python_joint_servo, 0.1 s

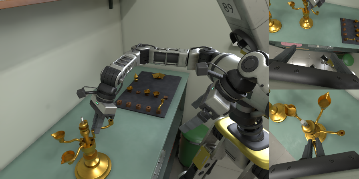R joints 92 37 -86 90 -104 76 40, 572 -148 195, 40 10 -91, 24 -97 0, 11. L joints 115 46 -76 137 -80 73 -132, 313 47 326, 37 -44 -82, -76 -65 0, 110. Torso joints 417. Base. Camera 593 381 665, -27 -81 -52, -94 34 -3
right.servo_j([1.605, 0.646, -1.508, 1.564, -1.812, 1.322, 0.703])
right.gripper.move(0.011)
left.servo_j([2.011, 0.799, -1.335, 2.394, -1.403, 1.279, -2.298])
left.gripper.move(0.110)
torso.move(0.417)
base.move(0.000, 0.000, 0.000)

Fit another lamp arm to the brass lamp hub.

right.servo_j([1.603, 0.640, -1.508, 1.550, -1.811, 1.320, 0.695])
right.gripper.move(0.000)
